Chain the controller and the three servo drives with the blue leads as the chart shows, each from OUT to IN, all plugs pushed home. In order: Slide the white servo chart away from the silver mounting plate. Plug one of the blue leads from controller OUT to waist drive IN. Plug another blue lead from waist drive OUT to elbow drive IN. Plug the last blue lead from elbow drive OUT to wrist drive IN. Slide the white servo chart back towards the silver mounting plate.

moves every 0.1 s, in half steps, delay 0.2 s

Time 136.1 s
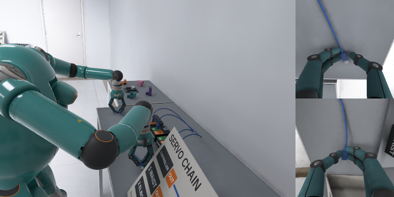C519 R500633429501600500596499528007t500487645i512510646m488512647e473571359 L457635572501600501404501471022t500520645i512480647m488481646e383575578

L499500510500452500500
L500510506500466500500
L501518502500480500500
L500518500
L500514500
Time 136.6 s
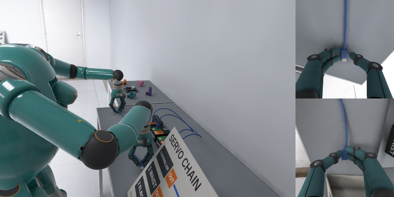C519 R500633429501600500596499528007t500487645i512510646m488512647e473571359 L457636574500600500423500437022t500520645i512480647m488481646e383577577

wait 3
Lt500501501
Li500500501
hold
hold
L498508499
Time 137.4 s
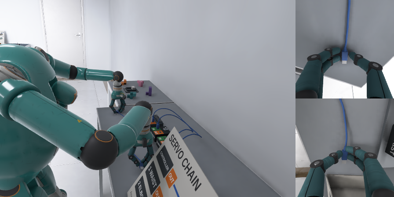C519 R500633429501600500596499528007t500487645i512510646m488512647e473571359 L458637574500600500424500435021t500520645i512481647m488481646e383578577

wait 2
L498502499
L498496499
L501496498499498502500i500499500
L503498497
L503502497500498500500
L502506501
L500506500i500501500
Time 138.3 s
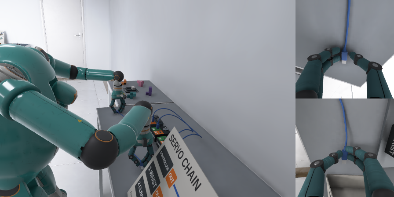C519 R500633429501600500596499528007t500487645i512510646m488512647e473571359 L458637574500600499425499434023t500520646i512481647m488481646e383578577

hold
Lt500499499
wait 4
Lt500496500i500505500m500504500
hold
Li500505500m500504500
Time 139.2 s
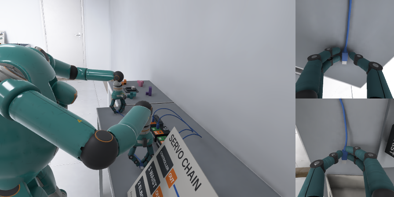C519 R500633429501600500596499528007t500487645i512510646m488512647e473571359 L458637574500600500425500434021t500519645i512481647m488481646e383578577

Lt500496500i500506499m500504500
Lt500496500i500506499m500504500
Lt500501500i500506499m500499500
Li500505500m500499500
Lt500496499i500502499m500504499
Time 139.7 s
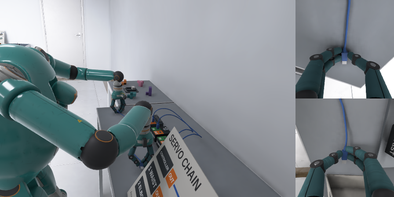C519 R500633429501600500596499528007t500487645i512510646m488512647e473571359 L458637574500600500425500434012t500515645i512485647m488486647e383578577

Lt500488496i500508497m500510497
Lt500482492i500513494m500514494
L498502499t500482492i500515494m500515494
Lt500483492
Li500513495
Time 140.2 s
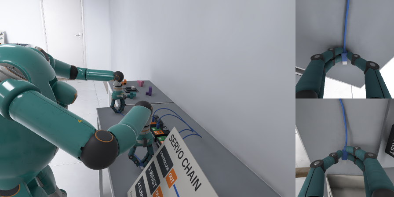C519 R500633429501600500596499528007t500487645i512510646m488512647e473571359 L458638574500600500425500434008t500512644i512488646m488487646e383578577

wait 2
R500494500 L500496500
R500486500 L500486500
R500474500 L503470497
R502464499501500496500 L506456493503502497500
R508450500502500492500 L513440485505506491500
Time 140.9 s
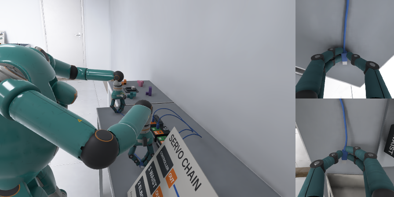C519 R500631429501600500596499528007t500487645i512510646m488512647e473570359 L458636574500600499425499434008t500512644i512488646m488487646e383578577

R513438500503500488500 L522426473506510487500
R519428499505500483500 L532412462509514482500
R521424498506500479500e503458482 L538406455513516479500
R525420499507500477500e503456482 L542402450513518477500
R527422500507500477500e501460484 L544402448513518477500
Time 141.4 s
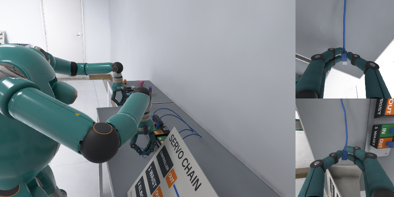C519 R503617429510599503595490528007t500487645i512510646m488512647e474564356 L463619568509599505421510440008t500512644i512488646m488487646e384572579

R531422501507500477500 L548404450513518477500
R535420502507500477500 L556408452511516478500
R539422503506500479500 L564414454510516480500
R546422505506500481500 L570416454509514482500
R553424505506500481500 L572418454509514482500
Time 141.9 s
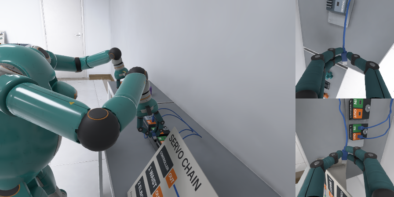C519 R511596429531595509591468527007t500487645i512510646m488512647e475553353 L476593555532594513417534456008t500512644i512488646m488487646e395565578

R553424505506500481500 L574418455509514482500
R552424507505500483500 L571422456508512479500
R554426508505500483500 L565428457506508479500
R548434508509502482500 L552446459499502477500
R539446507513506483500 L539464459491496474500e519498487
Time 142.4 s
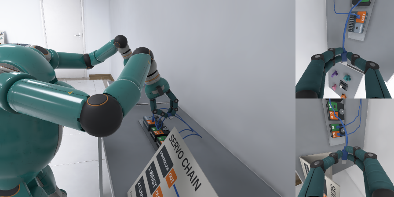C519 R525575431547587514584451524007t500487645i512510646m488512647e476545355 L495571543549586516420552470008t500512644i512488646m488487646e413557571

R524464505521510485500 L521486463482488470500
R512480503527514485500 L510500465474482467500
R501498502535516487500 L502512465470480466500
R494508505539518489500e478528462 L500514465468480466500
R491514502541520489500 L500516465468478466500
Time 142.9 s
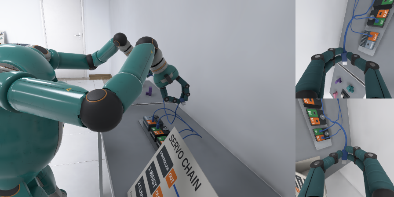C519 R534562432560577522577437510007t500487645i512510646m488512647e476544354 L504563533567573512437565458008t500512644i512488646m488487646e417560567

R489514503541522489500 L500516465468478466500
R489518503541522489500 L500518465468478466500
R491514503541520487500 L502516465468478466500
R491514503543520488500 L503514463468478466500
R489514503543520490500 L501518463468478466500
